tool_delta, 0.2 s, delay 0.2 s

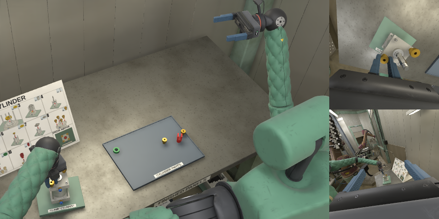R 326 975 1334, -95 7 -31, -30 6 95, 110. L -257 1496 976, 0 100 0, 80 0 60, 21. Base. Camera 1656, 8 73 68, 99 -12 0

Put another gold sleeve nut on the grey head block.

R500500500500500500500 L499499502500500552515 B500500500
